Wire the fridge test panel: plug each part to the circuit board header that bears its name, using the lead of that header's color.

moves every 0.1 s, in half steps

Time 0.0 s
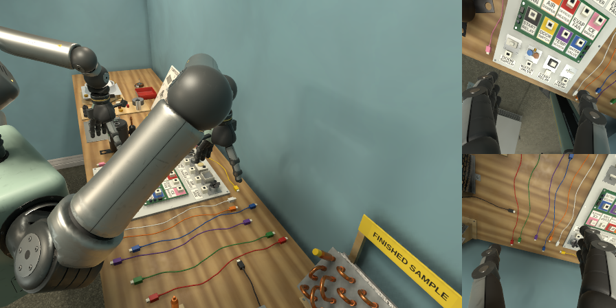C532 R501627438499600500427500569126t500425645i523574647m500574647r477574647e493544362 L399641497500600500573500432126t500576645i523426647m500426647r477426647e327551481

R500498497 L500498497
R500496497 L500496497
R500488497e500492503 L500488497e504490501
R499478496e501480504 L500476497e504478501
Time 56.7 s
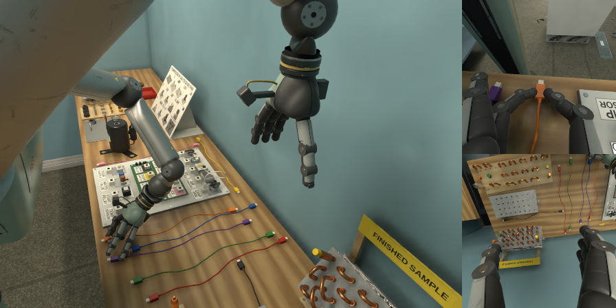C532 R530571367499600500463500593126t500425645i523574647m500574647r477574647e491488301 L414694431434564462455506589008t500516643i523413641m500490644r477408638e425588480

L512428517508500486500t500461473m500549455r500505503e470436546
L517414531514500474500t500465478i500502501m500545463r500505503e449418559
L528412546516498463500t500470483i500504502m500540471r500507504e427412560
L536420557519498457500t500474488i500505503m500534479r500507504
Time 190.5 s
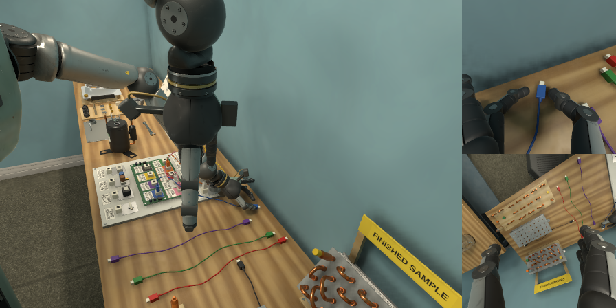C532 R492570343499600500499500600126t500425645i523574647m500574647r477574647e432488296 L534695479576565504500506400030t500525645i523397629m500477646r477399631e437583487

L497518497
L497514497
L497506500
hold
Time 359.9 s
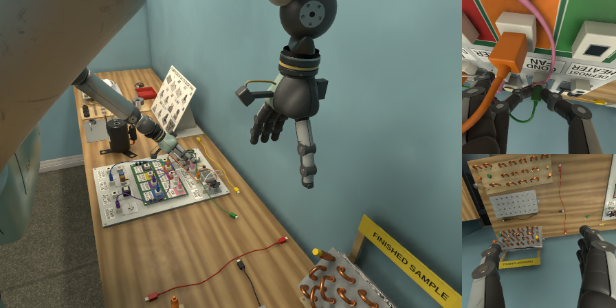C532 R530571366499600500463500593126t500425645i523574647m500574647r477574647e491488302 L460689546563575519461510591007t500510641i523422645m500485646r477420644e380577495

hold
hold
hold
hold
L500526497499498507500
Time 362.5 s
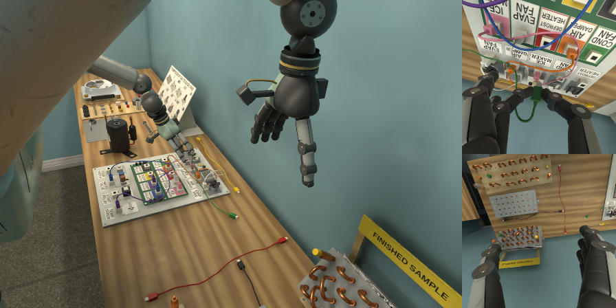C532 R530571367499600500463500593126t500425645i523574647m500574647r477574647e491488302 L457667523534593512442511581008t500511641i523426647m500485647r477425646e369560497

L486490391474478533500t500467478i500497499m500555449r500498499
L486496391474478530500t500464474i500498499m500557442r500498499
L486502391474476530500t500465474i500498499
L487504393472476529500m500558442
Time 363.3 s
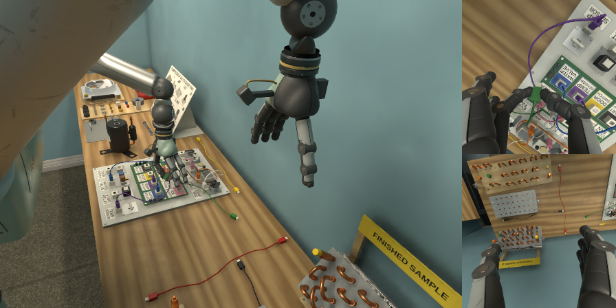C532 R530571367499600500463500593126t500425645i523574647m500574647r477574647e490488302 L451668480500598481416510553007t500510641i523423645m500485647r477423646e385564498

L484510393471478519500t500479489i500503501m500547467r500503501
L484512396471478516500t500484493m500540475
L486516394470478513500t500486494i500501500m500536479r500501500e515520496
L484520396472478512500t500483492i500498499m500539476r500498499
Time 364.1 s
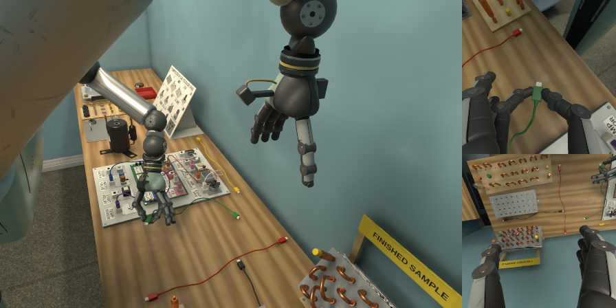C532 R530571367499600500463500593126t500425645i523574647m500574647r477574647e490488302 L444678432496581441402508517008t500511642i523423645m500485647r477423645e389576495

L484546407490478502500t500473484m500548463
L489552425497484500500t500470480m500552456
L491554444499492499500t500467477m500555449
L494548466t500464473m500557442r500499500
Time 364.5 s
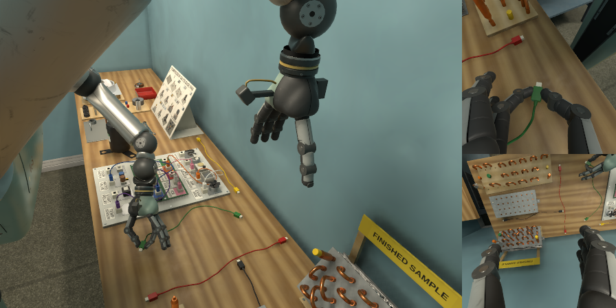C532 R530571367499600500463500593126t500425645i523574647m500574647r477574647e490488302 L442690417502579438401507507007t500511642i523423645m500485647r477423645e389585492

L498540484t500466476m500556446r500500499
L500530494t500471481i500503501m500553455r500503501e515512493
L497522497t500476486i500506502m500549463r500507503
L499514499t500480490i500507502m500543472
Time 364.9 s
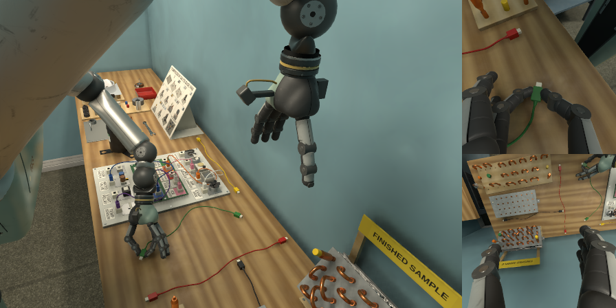C532 R530571367499600500463500593126t500425645i523574647m500574647r477574647e491488302 L442696416502579438401508507008t500511641i523426647m500485647r477427647e392589490

L499510499t500485494i500503501m500536479r500503501
L499508499501498501500t500483492i500498500m500539476r500499500
L499510499t500477488i500496499m500544470r500498499
Lt500473483i500496499m500548463r500497499
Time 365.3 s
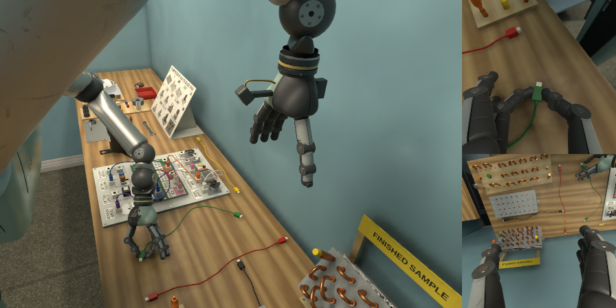C532 R529570367499600500463500593126t500425645i523574647m500574647r477574647e491488302 L442697416504579439401509506008t500512642i523426647m500486647r477424646e392589490

Lt500469480i500497499m500552457
Lt500466476m500555450
Lt500464473m500557442
Lt500471482m500550461r500501500
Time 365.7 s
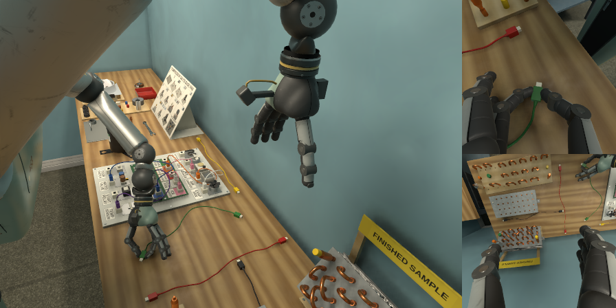C532 R530571367499600500463500593126t500425645i523574647m500574647r477574647e491488302 L442697416504579439401510506007t500510641i523423646m500485647r477422645e392590490

Lt500490496m500521491r500501500
Lt500501500i500501500m500501500r500501500
Lt500501501m500500499r500501501
Lt500501500m500500499r500501501
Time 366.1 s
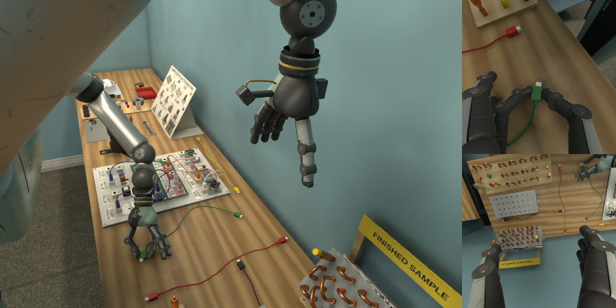C532 R530571367499600500463500593126t500425645i523574647m500574647r477574647e491488302 L442697416503579439401509506012t500512642i523424646m500483648r477421644e392590490

Lt500501500i500499500
Lt500503500i500499500m500499500
Lt500509501i500491496m500494499r500495497
Lt500514502i500486492m500491499r500488493
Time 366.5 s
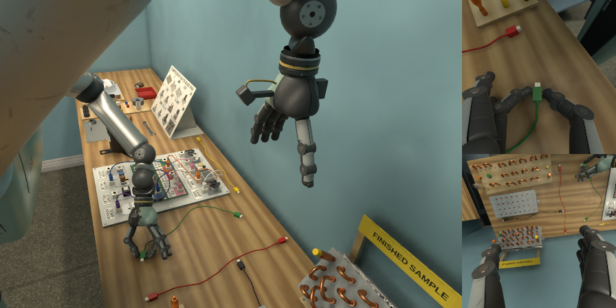C532 R530571367499600500463500593126t500425645i523574647m500574647r477574647e491488302 L442698416503579439401509506019t500516642i523419644m500479647r477418643e392590490

Lt500513502i500482489m500494499r500485491
Lt500514503i500484489m500498500r500481487
Lt500513503i500488491r500487491
Lt500513503i500492494m500501500
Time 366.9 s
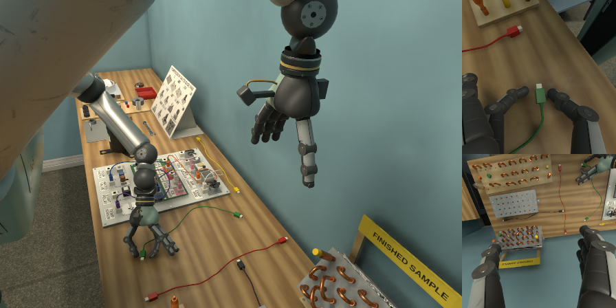C532 R530571367499600500463500593126t500425645i523574647m500574647r477574647e491488302 L443697416502579438400508506030t500524643i523401632m500475647r477398630e392590490

Lt500513503i500495496
Lt500512503
L493504499t500512503r500499499
L493502502t500511502i500498498
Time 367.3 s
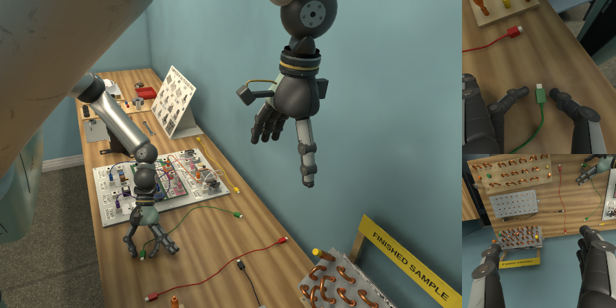C532 R530571367499600500463500593126t500425645i523574647m500574647r477574647e491488302 L443697416502579438400507506033t500527645i523400631m500476647r477399630e393590490

L494500509
L497500517r500498498
L497502520
L499502518t500503501
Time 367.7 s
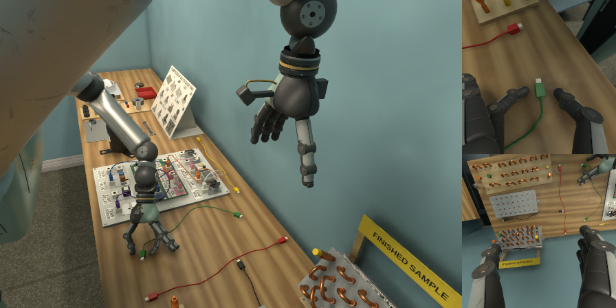C532 R530571367499600500463500593126t500425645i523574647m500574647r477574647e491488302 L442697419502579438400507506041t500534646i523399631m500476647r477399631e392589490

L499502513t500500501
Lt500499501
Lt500497500
Lt500496500
Lt500495499
Lt500494499
Lt500494499
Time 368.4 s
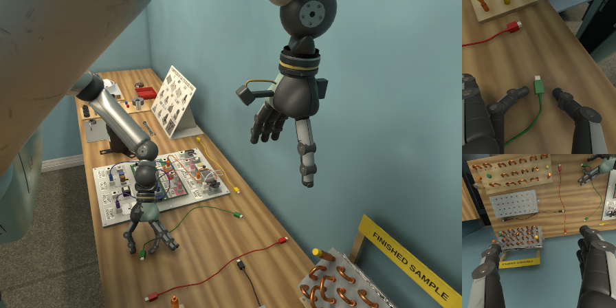C532 R530571367499600500463500593126t500425645i523574647m500574647r477574647e491488302 L442697420501579438400506506039t500532646i523399631m500476647r477399631e392589490

Lt500494499
L501502501500498494500i500498498m500502500r500498498
L501500501496486487500t500494500m500503500
L499498501491474480500t500494500
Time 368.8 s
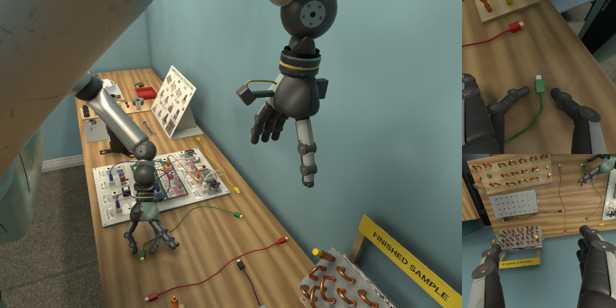C532 R530571367499600500463500593126t500425645i523574647m500574647r477574647e491488302 L442697421506578437401510502033t500528645i523399631m500477647r477399631e389588491

L494498500490470476500t500499500i500498498r500498498
L493500502491474478500t500492498i500499499m500513496r500499499
L497504500494484486500t500498500i500497497m500501500r500497497
L501508499t500498500m500498500
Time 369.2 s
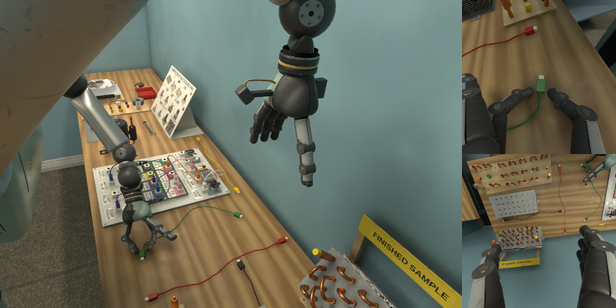C532 R529570367499600500463500593126t500425645i523574647m500574647r477574647e491488302 L441697421527571435404522485020t500522644i523400632m500485645r477400632e378587491

hold
L503506500501498499500
Lt500501501
L503506500
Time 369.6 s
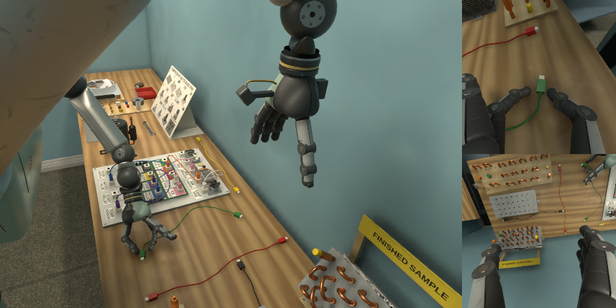C532 R530571367499600500463500593126t500425645i523574647m500574647r477574647e491488302 L441697421527571435404522483025t500522644i523400631m500479646r477400631e378587491

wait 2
Lt500502502
hold
Lt500500501i500498498m500501500r500498498
L503506500501500504500t500497500m500505500
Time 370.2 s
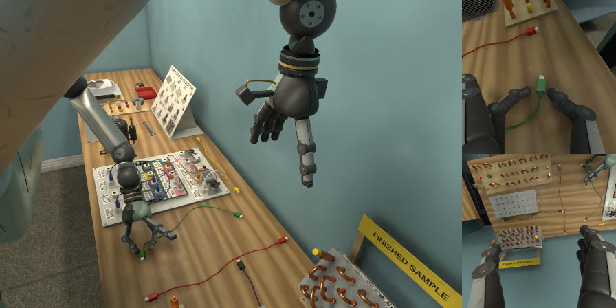C532 R530571367499600500463500593126t500425645i523574647m500574647r477574647e491488302 L441697421527571435404522483025t500522645i523400631m500479646r477400631e378587491

L503504500500500508500t500496500m500508500
L504504499500500508500t500496500i500497497m500504500r500497497
L503504497500500506500t500496500m500505500
L501504499500500503500t500496500m500504500
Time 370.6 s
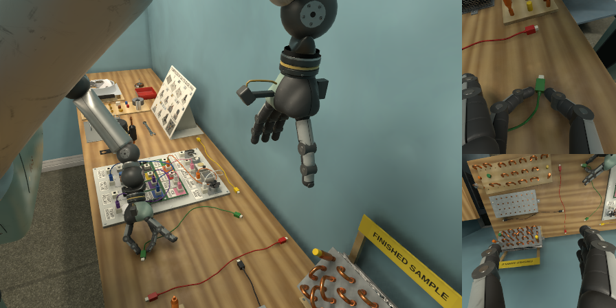C532 R530571367499600500463500593126t500425645i523574647m500574647r477574647e491488302 L442697421522572434403515483014t500518644i523401632m500485646r477401632e380587491

L500502500501500501500
Lt500501500m500501499
Lt500498499i500498498m500505498r500498499
Li500501500r500501500
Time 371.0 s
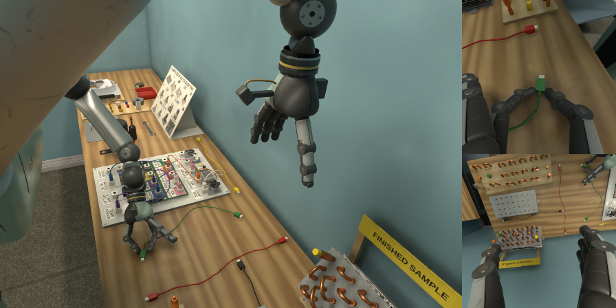C532 R530571367499600500463500593126t500425645i523574647m500574647r477574647e491488302 L442697421522572434402515484013t500518644i523401633m500487646r477401632e381588491

Li500501501r500502501
Li500501500r500505504
Li500499499m500503499r500505504
Lr500505504
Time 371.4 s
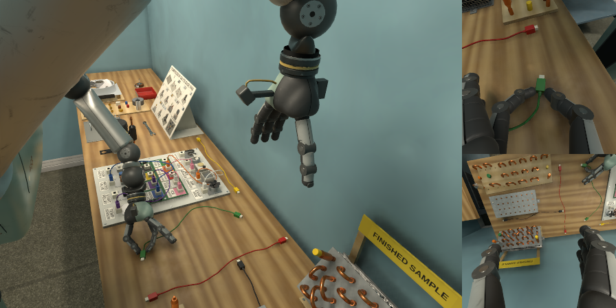C532 R530571367499600500463500593126t500425645i523574647m500574647r477574647e491488302 L442697421522572434402515484012t500518644i523404634m500487646r477405636e381588491

Li500504503r500504503
hold
hold
Lt500499500i500500499m500502500
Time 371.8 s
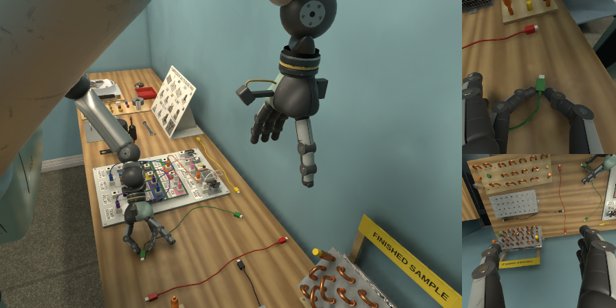C532 R530571367499600500463500593126t500425645i523574647m500574647r477574647e491488302 L442697421522572434402515484012t500518644i523408637m500487646r477408638e381588491

Lt500501500i500497498m500501500r500499499
Lm500499500
hold
Lt500502500m500499499
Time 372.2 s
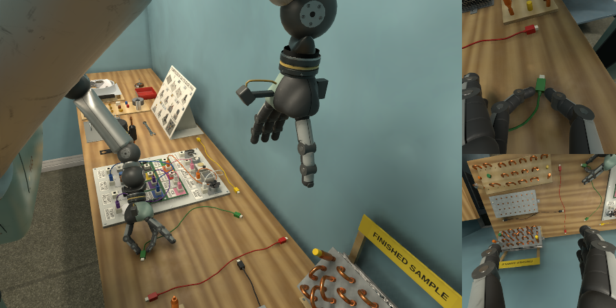C532 R530571367499600500463500593126t500425645i523574647m500574647r477574647e491488302 L442697421522572434402515484014t500518644i523404635m500486646r477407637e381588491

Lm500498499
Lt500503500m500499500
hold
hold
Lt500503501
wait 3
Lt500503502
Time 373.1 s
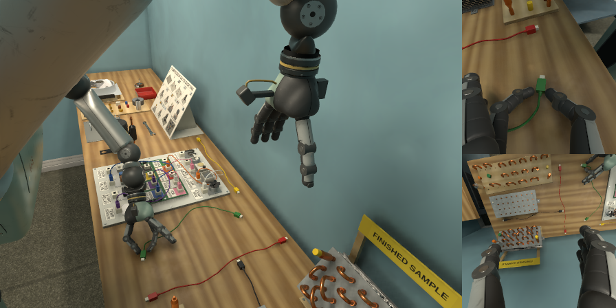C532 R530571367499600500463500593126t500425645i523574647m500574647r477574647e491488302 L442697421522572434403515483017t500520644i523404635m500485646r477407637e381588491

L496500501t500504502
hold
L497502500
L497502500
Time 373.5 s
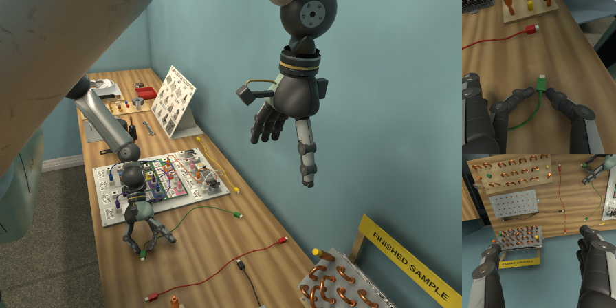C532 R530571367499600500463500593126t500425645i523574647m500574647r477574647e491488302 L442697421522572434403515483017t500520644i523404635m500485646r477407637e380587491

Lt500499501i500493494m500503500r500490492
Lt500496500
Lm500503500
Lt500496500
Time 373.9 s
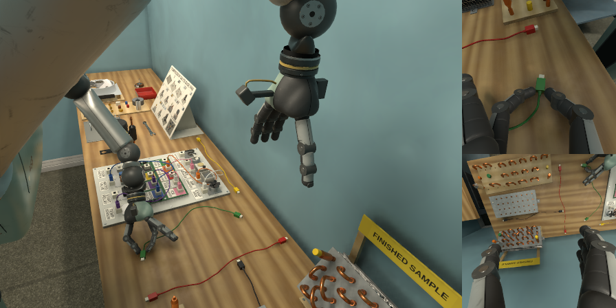C532 R530571367499600500463500593126t500425645i523574647m500574647r477574647e491488302 L442697421522572434402515484013t500518645i523398630m500487647r477398630e380587491

Lt500501500m500501500
Lt500498499i500501501m500505498r500502502
Li500503503r500505504
L500502500t500497499i500505504m500505498r500506505
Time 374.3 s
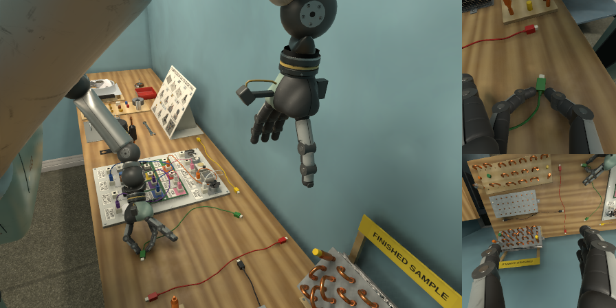C532 R530571367499600500463500593126t500425645i523574647m500574647r477574647e491488302 L442697421522572434402515484012t500518644i523399631m500488646r477401632e380587491

Lm500504499r500506505
Li500503503r500506504
Li500505504r500505504
Lr500504503
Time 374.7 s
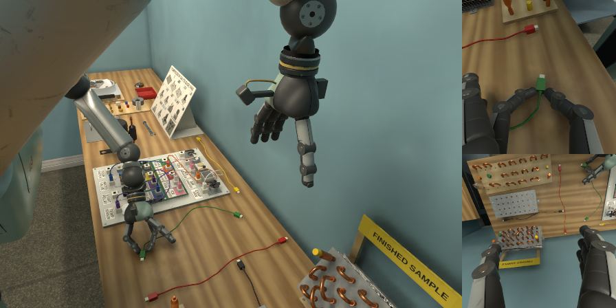C532 R530571367499600500463500593126t500425645i523574647m500574647r477574647e491488302 L442697421522572434402515484012t500518644i523405635m500488646r477407637e380587491

Li500503502
hold
hold
Lt500494499i500502501m500508497
Lt500490497i500504503m500515494r500503501
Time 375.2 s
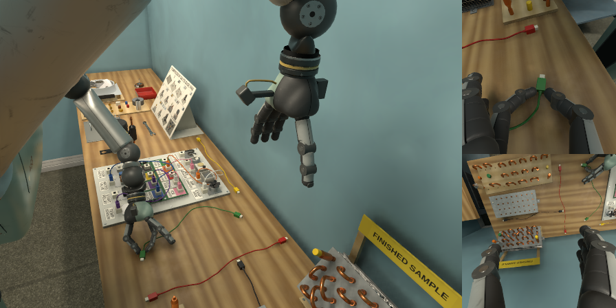C532 R530571367499600500463500593126t500425645i523574647m500574647r477574647e491488302 L442697421522572434402515484007t500516644i523408637m500491645r477409638e380587491

Lt500487496i500507504m500518492r500505503
Lt500491497i500507504m500511495r500507504
Lt500490497i500506504m500513494r500507504
L499498499t500490496i500507504m500514493r500507504
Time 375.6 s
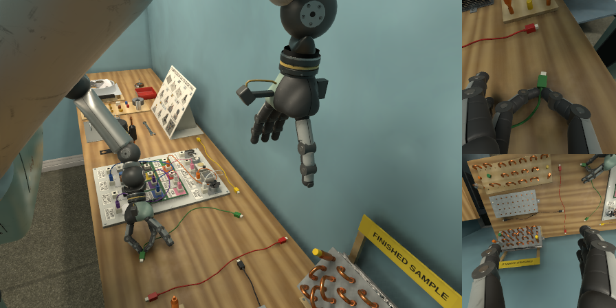C532 R530571367499600500463500593126t500425645i523574647m500574647r477574647e491488302 L442697421522572435402515484001t500513643i523414641m500494645r477415642e381588491

L499496499t500495498m500509496r500506503
L500494497t500499500i500503501m500503499
Li500499499m500502500r500499499
Lt500499500i500495497m500501500r500494497
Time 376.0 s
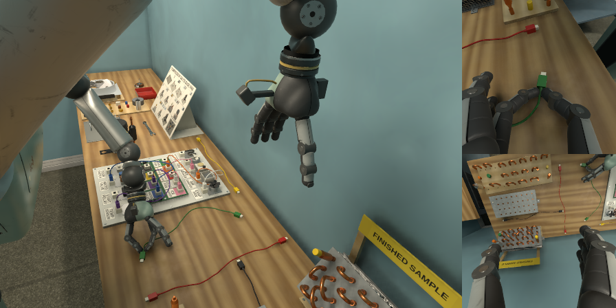C532 R530571367499600500463500593126t500425645i523574647m500574647r477574647e491488302 L442697421522572435403515483001t500513644i523419643m500493645r477420644e380587491

Li500493496r500492496
Li500493496m500502499r500493496
Li500495497r500495497
Lt500499500i500496498r500496497
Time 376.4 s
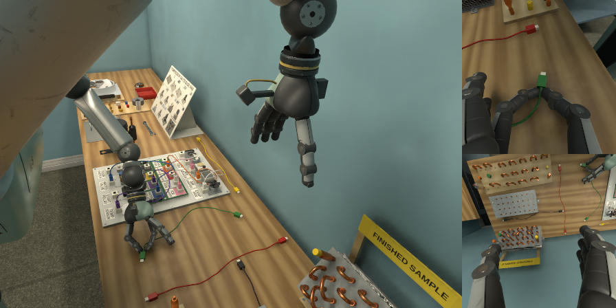C532 R530571367499600500463500593126t500425645i523574647m500574647r477574647e491488302 L442697421522572435403515483002t500513644i523411639m500493645r477412640e380587491

L499500499i500496498m500501500r500496497
Li500496497r500495497
Lt500499500i500496497r500495497
Li500496497r500496497
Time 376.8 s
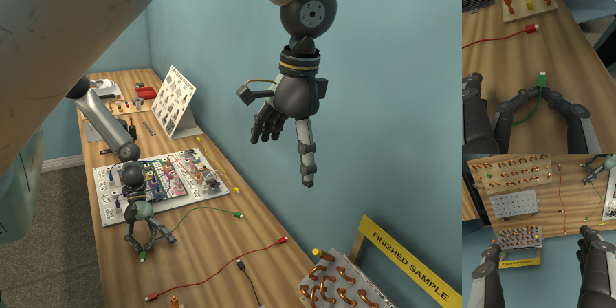C532 R530571367499600500463500593126t500425645i523574647m500574647r477574647e491488302 L442697422522572435403515484002t500513644i523407636m500493646r477406636e380587491

Li500496497m500501500r500497498
Li500497498r500497498
L499500496t500501500m500499500
Lt500505500i500496497m500494500r500497497
L499500499t500509501i500495496m500488501r500495496
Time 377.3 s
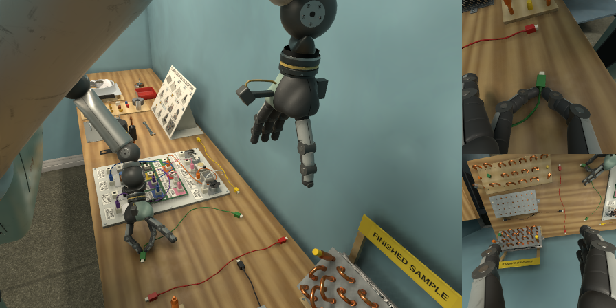C532 R530571367499600500463500593126t500425645i523574647m500574647r477574647e491488302 L442697421522572435402515484004t500514644i523402633m500492646r477403633e380587491

Lt500509501i500495496m500487501r500495496
L499500499t500509500
Lt500508501
Lt500507501
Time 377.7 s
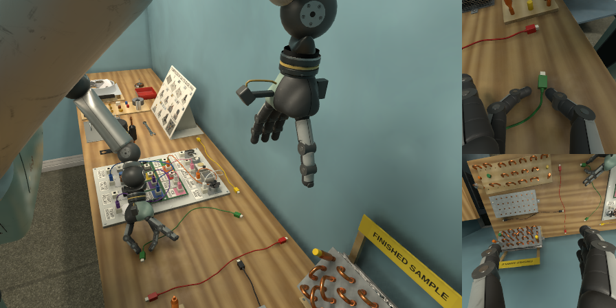C532 R530571367499600500463500593126t500425645i523574647m500574647r477574647e491488302 L442697421522572435403515483023t500520644i523398629m500479647r477397629e380587491

Lt500507501
hold
Lt500506501
hold
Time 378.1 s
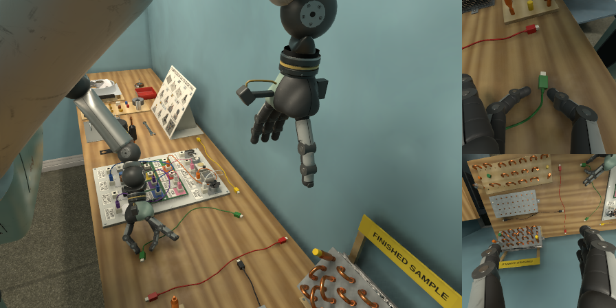C532 R530571367499600500463500593126t500425645i523574647m500574647r477574647e491488302 L442697421522572435403515483026t500523644i523398629m500479647r477397629e380587491

hold
Lt500505502
hold
L496502496500502500500
L498504493500504500500
L498504490500506500500
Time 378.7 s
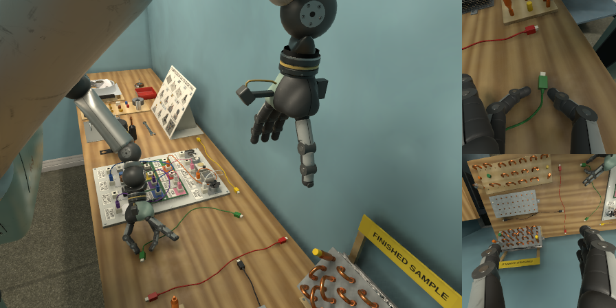C532 R530571367499600500463500593126t500425645i523574647m500574647r477574647e491488302 L442697421522572434402515484027t500523645i523398629m500479647r477397629e381588491

L500504489501506499500
L500504492501504499500t500504502
L498506493
hold
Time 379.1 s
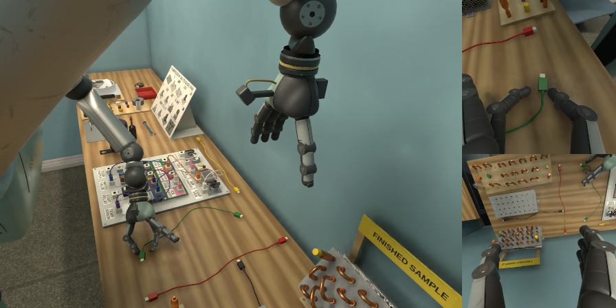C532 R530571367499600500463500593126t500425645i523574647m500574647r477574647e491488302 L442697420519572433402515488027t500523645i523398629m500479647r477397629e382588491

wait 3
L497506492
L494506489t500503502
L494506489
hold
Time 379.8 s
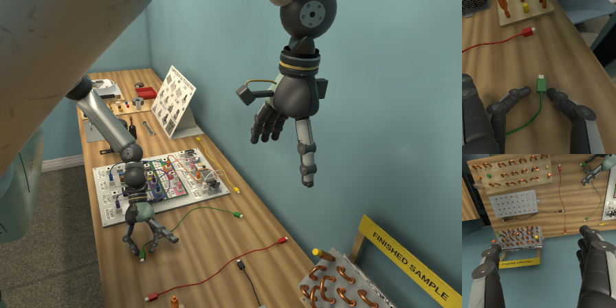C532 R530571367499600500463500593126t500425645i523574647m500574647r477574647e491488302 L442697420519572433402515488025t500522645i523398629m500479647r477397629e382588491

hold
Lt500505501
hold
Lt500506501
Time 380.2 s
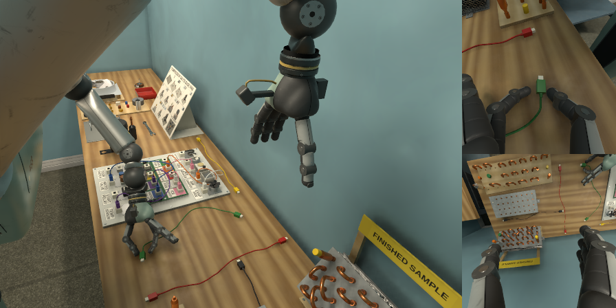C532 R530571367499600500463500593126t500425645i523574647m500574647r477574647e491488302 L442697419519572433402515488025t500522645i523398629m500479647r477397629e382588491

hold
hold
Lt500498501m500505500
L496508499t500495500m500506499
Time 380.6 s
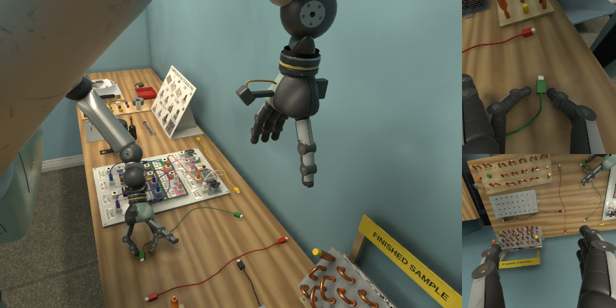C532 R530571367499600500463500593126t500425645i523574647m500574647r477574647e491488302 L442697419519572433402515488023t500521645i523398629m500481647r477397629e382588491

Lm500506499
Lt500495500m500506500
Lt500496500
Lt500496500m500505500
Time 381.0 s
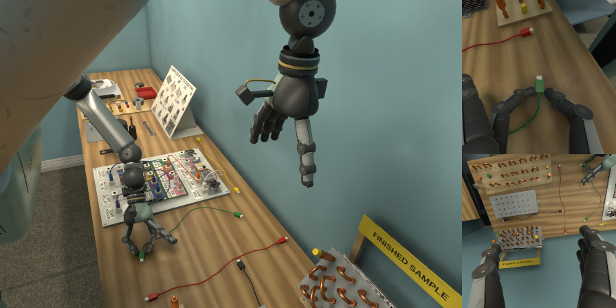C532 R530571367499600500463500593126t500425645i523574647m500574647r477574647e491488302 L441697419519572433402514488014t500518645i523398629m500486647r477397629e382588490

Lt500499500m500503499
Lt500498499i500502502m500505497r500503502
Lt500496499i500504503m500506497r500504504
Li500505504r500504504
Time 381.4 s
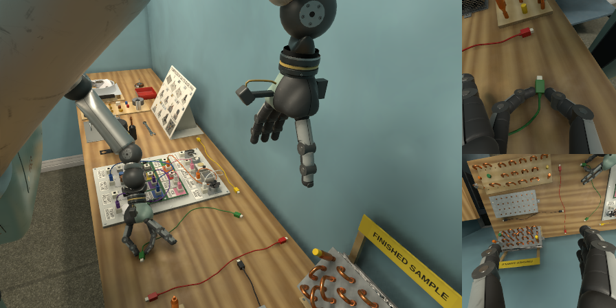C532 R530571367499600500463500593126t500425645i523574647m500574647r477574647e491488302 L441697419519572433402514488013t500518645i523401632m500487646r477400632e382588490

Li500504503m500504499r500506505
Li500506504r500504503
hold
Li500505504r500498498
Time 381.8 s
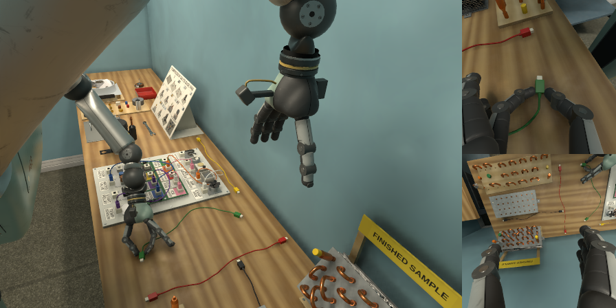C532 R530571367499600500463500593126t500425645i523574647m500574647r477574647e491488302 L441697419519572433402514488013t500518645i523406636m500487647r477408638e382588490

hold
hold
Lt500498499i500501500m500503499r500498498
Lt500501500i500499499m500501500r500499500
Lm500499500
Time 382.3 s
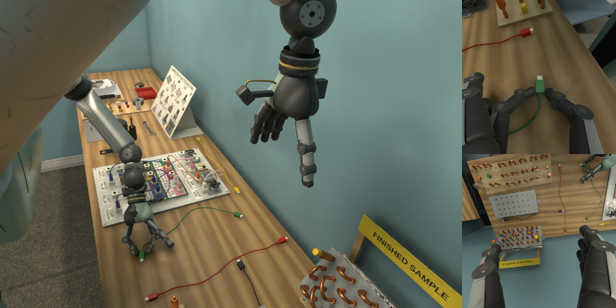C532 R530571367499600500463500593126t500425645i523574647m500574647r477574647e491488302 L441697419519572433402514488013t500518644i523409638m500487647r477409639e382588490

Lt500501500
Lt500501500m500498500
Lt500502501
Lt500503501m500497500
